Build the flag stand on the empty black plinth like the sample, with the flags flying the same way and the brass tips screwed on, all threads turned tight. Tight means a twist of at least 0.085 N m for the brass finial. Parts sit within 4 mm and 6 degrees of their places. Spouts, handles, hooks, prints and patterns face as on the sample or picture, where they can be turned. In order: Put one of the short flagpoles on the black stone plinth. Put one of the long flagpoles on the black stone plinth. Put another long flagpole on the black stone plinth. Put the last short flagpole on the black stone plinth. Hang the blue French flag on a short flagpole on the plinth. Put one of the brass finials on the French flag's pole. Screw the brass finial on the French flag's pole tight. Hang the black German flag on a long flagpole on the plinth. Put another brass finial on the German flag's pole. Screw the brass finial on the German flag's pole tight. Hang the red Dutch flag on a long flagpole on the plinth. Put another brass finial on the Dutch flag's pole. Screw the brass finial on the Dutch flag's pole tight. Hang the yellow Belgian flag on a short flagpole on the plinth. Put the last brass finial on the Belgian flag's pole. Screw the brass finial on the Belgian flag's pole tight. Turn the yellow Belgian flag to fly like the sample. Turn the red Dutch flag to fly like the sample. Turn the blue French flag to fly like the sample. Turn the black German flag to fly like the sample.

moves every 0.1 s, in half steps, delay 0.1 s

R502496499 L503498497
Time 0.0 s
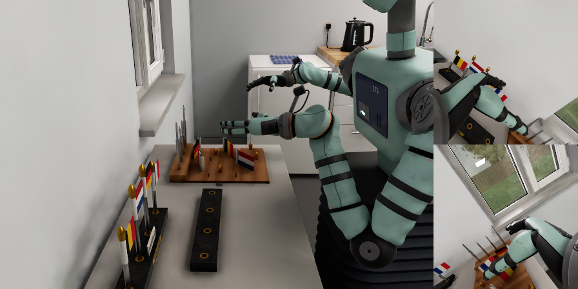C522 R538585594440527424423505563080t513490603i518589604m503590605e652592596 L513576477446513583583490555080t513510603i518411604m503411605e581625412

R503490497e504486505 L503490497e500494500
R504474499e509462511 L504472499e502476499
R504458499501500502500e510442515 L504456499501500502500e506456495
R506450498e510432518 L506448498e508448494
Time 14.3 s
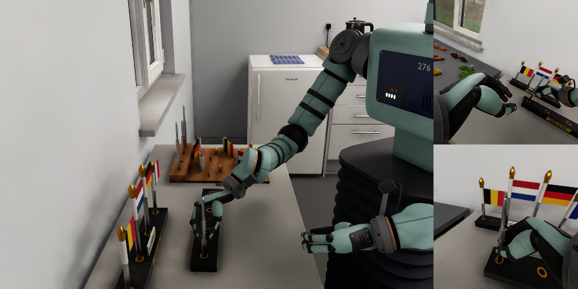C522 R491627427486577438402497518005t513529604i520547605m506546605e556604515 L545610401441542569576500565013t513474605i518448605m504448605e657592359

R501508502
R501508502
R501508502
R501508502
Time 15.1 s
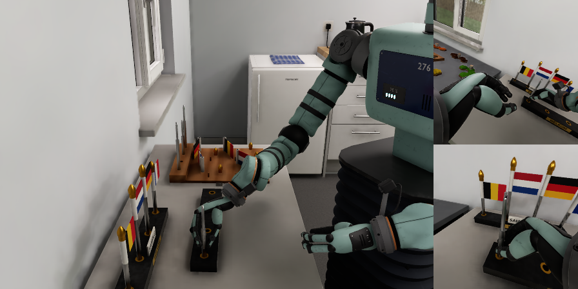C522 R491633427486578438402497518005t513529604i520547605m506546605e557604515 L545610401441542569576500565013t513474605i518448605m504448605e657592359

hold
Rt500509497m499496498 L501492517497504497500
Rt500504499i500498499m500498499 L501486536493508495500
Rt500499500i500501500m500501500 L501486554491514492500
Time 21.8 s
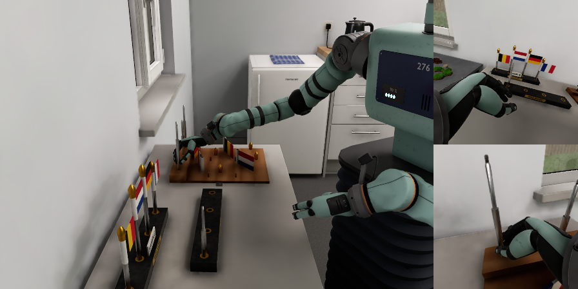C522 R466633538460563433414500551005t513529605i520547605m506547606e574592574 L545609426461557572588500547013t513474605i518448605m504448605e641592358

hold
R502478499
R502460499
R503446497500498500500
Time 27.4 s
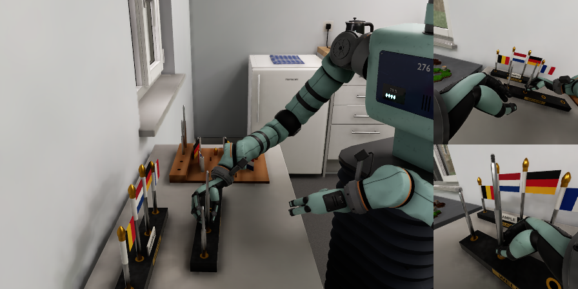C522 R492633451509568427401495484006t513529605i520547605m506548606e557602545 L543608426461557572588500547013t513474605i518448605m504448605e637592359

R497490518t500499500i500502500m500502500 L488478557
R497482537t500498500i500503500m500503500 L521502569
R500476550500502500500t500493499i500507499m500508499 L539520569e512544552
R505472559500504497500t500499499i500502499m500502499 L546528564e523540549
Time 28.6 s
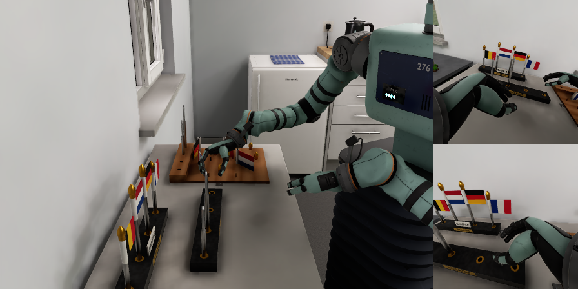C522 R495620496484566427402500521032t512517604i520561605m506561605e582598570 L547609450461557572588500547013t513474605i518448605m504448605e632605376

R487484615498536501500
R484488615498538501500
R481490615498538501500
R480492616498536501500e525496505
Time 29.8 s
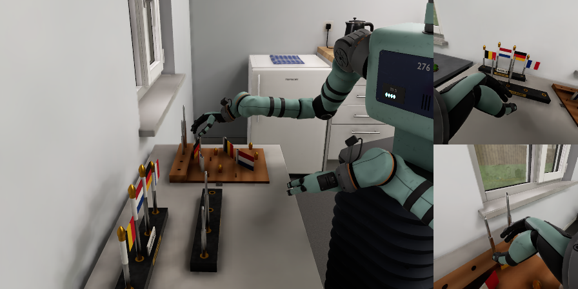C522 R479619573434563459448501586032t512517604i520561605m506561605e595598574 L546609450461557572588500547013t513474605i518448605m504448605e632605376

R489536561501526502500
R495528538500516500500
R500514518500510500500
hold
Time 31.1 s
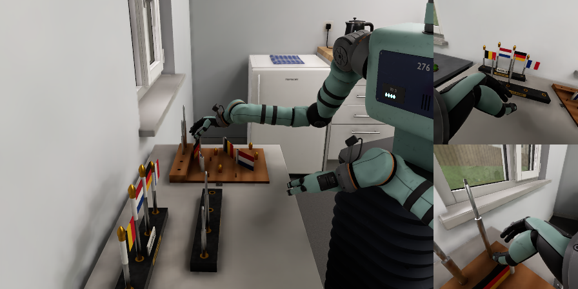C522 R476628589426563474467500594032t512517604i520561605m506561605e590602567 L546609450461557572588500547013t513474605i518448605m504448605e632605376

R481514493
R477512491e475500495
R475510489t500503500i500498500m500497500
R477506488t500505500i500496500m500495500
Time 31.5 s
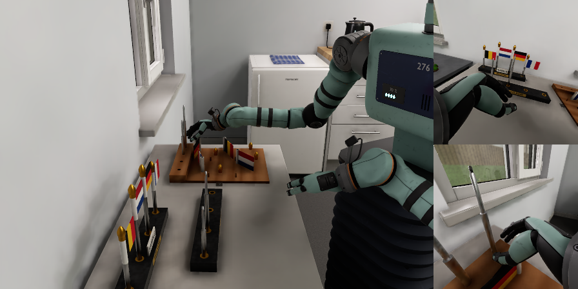C522 R471631588427563474467500594032t512517604i520561605m506561605e586602566 L546610450461557572588500547013t513474605i518448605m504448605e632605376

R481502490t500505500i500496500m500495500
R491500495t500505500i500496500m500495500
Rt500504500i500496500m500495500
R502496499t500504500i500496500m500495500
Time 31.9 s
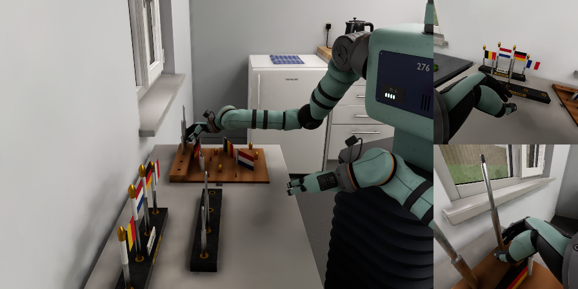C522 R468633586427563474467500594020t513523604i520556605m506555605e581603564 L546609450461557572588500547013t513474605i518448605m504448605e632605376

Rt500504500i500496500m500494500
Rt500504500i500496500m500494500
Rt500504500i500496500m500494500
Rt500504500i500495500m500494500
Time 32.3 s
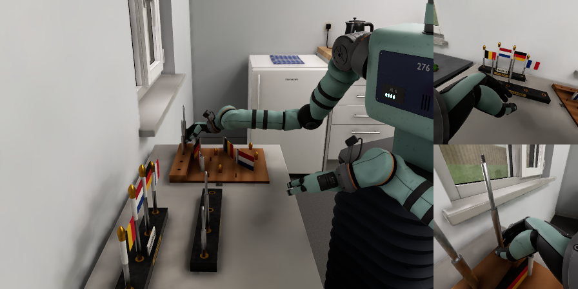C522 R468633586427563474467500594010t513527605i520552605m506549606e581603564 L546609450461557572588500547013t513474605i518448605m504448605e632605376

Rt500499500i500495500m500499499
Ri500495500
Ri500495500
Rt500503499m500498499
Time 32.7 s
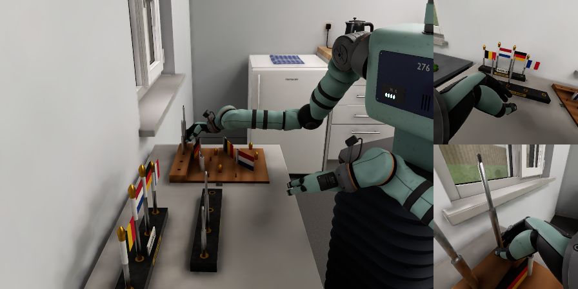C522 R468633586427563474467500594008t513526605i521546606m506548605e581603564 L546609450461557572588500547013t513474605i518448605m504448605e632605376

Rt500508498i499499499m499496499
Rt501512497i498498498m499495498
Rt501513496i498497498m499494498
R503492500i499496498m500494497
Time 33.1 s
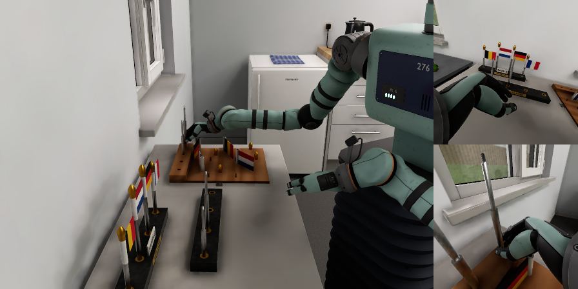C522 R468633586427563474467500594005t513528604i520546605m505547605e581603564 L546609450461557572588500547013t513474605i518448605m504448605e632605376

R503478500t501511497i499495498
R503460497
R505446496
R508436494500496500500
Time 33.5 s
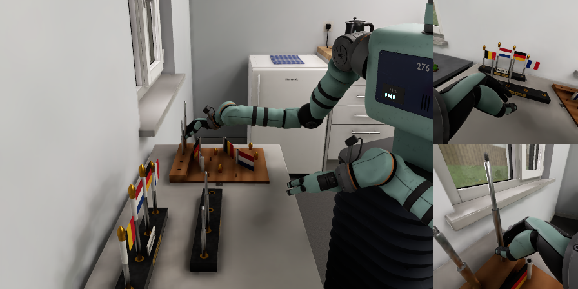C522 R468627586427563474467500594005t513528605i520546605m506547605e581602565 L546609450461557572588500547013t513474605i518448605m504448605e632605376

R523434475502486499500
R540438454500474500500e546476545
R544444434500468500500e548470548
R540450420500466500500e538472539
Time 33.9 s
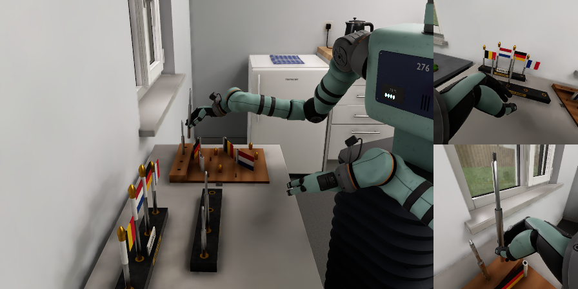C522 R474614579431563465455500589005t513528605i520546605m506547605e587599571 L546610450461557572588500547013t513474605i518448605m504448605e632605376

R528460409500464500500e523476528
R520468402498464501500e508480522
R513476400498466501500e496484517
R507482400500466500500
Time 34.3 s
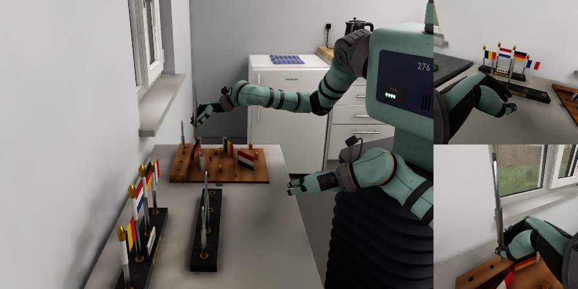C522 R479607558442563449434500575005t513528605i520546605m506547605e592594577 L546610450461557572588500547013t513474605i518448605m504448605e632605376

R503486398500464500500
R504490395498464501500
R502494394498466501500t499511496
R501498395499466498500
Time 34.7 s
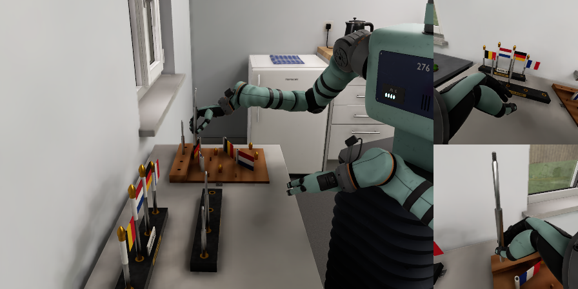C522 R480605535457563436417499556005t513528605i520546605m506547605e587592578 L546610450461557572588500547013t513474605i518448605m504448605e632605376

R501504395499464498500
R501508395500464500500
R502512397500466500500
R506516398498466501500
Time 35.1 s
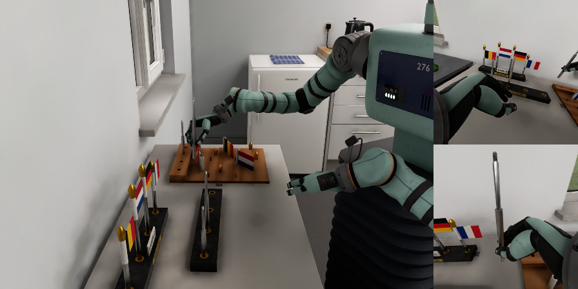C522 R481607512475563427405500532005t513528604i520545605m506547605e577592576 L546609450461557572588500547013t513474605i518448605m504448605e632605376

R511522402498466501500
R516528403500466500500t500510497i499496499
R524538407500466500500
R530544415500466500500
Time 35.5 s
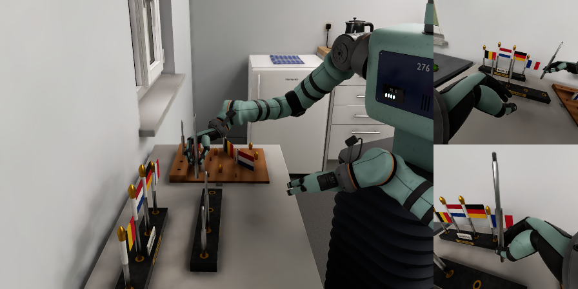C522 R484613490494563423400500507005t513528604i520546605m506547605e568593570 L546609450461557572588500548013t513474605i518448605m504448605e632605376

R536544431500468500500
R536542449500472500500
R528534468500482500500
R517524483500492500500
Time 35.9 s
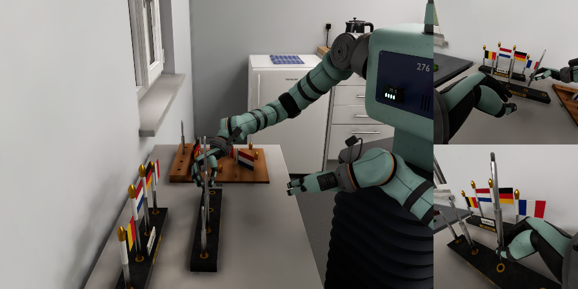C522 R492623477511563424401500485005t513528604i520545605m506547605e562593566 L546609450461557572588500547013t513474605i518448605m504448605e632605376

R509512492
hold
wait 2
R502498499501500502500
R500500500505500503500
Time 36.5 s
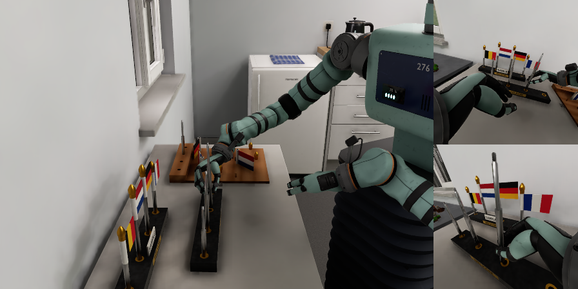C522 R493626475513563424401500483005t513528604i520545605m506547605e562594565 L546609450461557572588500547013t513474605i518448605m504448605e632605376

R499502498509500505500
R500504497509500505500
R502504499505500503500m499493497
R502506499
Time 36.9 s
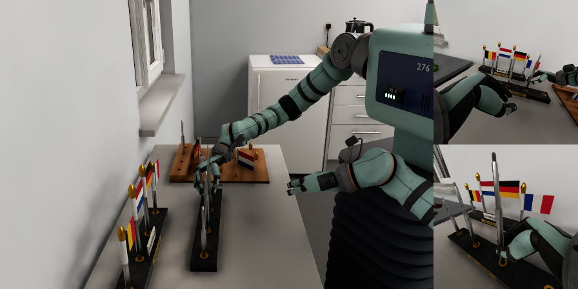C522 R492627475511568427401498483005t513528604i520545605m506547605e562595564 L546609450461557572588500547013t513474605i518448605m504448605e632605376

R502508499
R503508500
R503508500
R502508499
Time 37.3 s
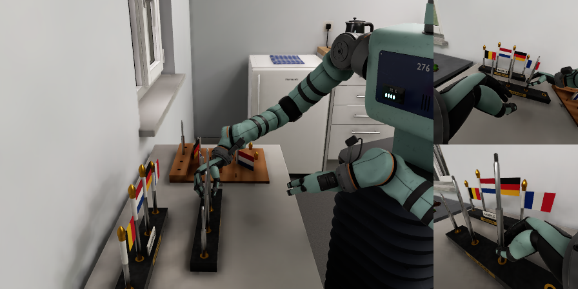C522 R492630475511568428401498483005t513528604i520545605m505546605e563595563 L546609450461557572588500547013t513474605i518448605m504448605e632605376

R502506499
R503506500
R503508500503500500500
R503506500
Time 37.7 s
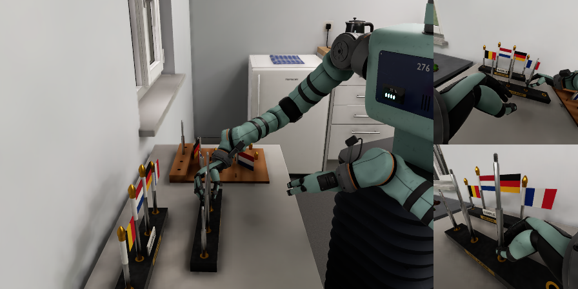C522 R492632475511568428401498483005t513528604i520545605m505546605e563596563 L546609450461557572588500547013t513474605i518448605m504448605e632605376

hold
R502498499
hold
hold
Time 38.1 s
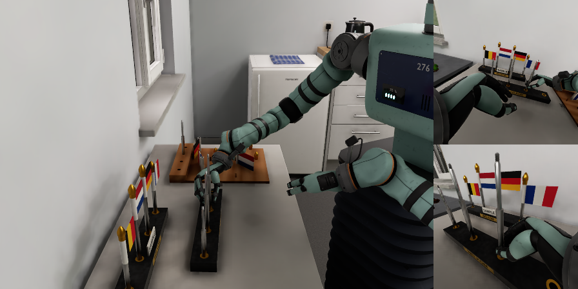C522 R492634475511569429401498483005t513528604i520545605m505546605e563596562 L546609450461557572588500547013t513474605i518448605m504448605e632605376

Rt499506498i500498499m500496498
Rt500501500i500499500m500499500
Rt500499500i500501500m500501500
Rt500499500i500502500m500502500
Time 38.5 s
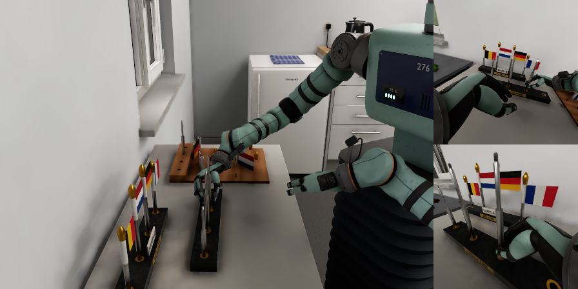C522 R492634475511569429401498483006t512527604i520546605m505547605e563596562 L546609450461557572588500547013t513474605i518448605m504448605e632605376

Rt500498500i500503500m500502500
Rt500498500i500503500m500503500
Rt500493500i500509500m500509500
Rt500492500i500511500m500510500
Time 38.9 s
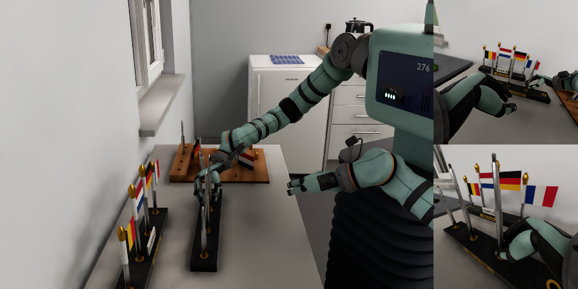C522 R492634475511569429401498483011t512525605i520549605m505549606e563596562 L546609450461557572588500547013t513474605i518448605m504448605e632605376

Rt500495500
hold
hold
hold
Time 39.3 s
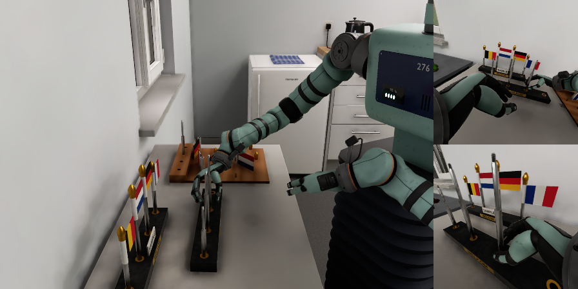C522 R492634475511569429401498483027t512519605i520559605m505559606e563596562 L546609450461557572588500547013t513474605i518448605m504448605e632605376

hold
hold
R501494504
R500490513
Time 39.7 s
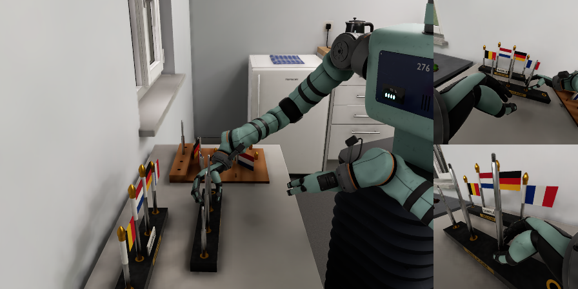C522 R492634475511569429401498483028t512519605i520559605m505559606e563596562 L546609450461557572588500547013t513474605i518448605m504448605e632605376

R499486524
R497482534
R495482538
R497486531
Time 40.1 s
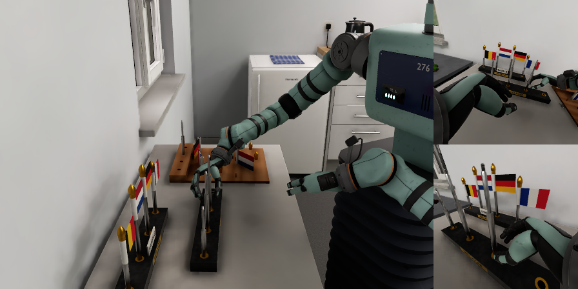C522 R492631480511569429401498483028t512519605i520559605m505559606e563593566 L546609450461557572588500547013t513474605i518448605m504448605e632605376

R498490520
hold
R501496502
hold
